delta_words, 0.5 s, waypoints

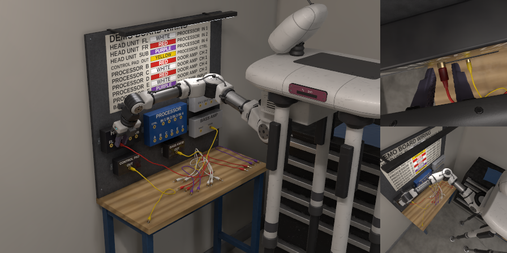R -290 857 1934, -32 89 31, 71 1 71, 26. Camera 1117, 0 38 93, 100 0 0

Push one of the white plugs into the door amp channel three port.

R right 34 up 38 near 5 ccw 3
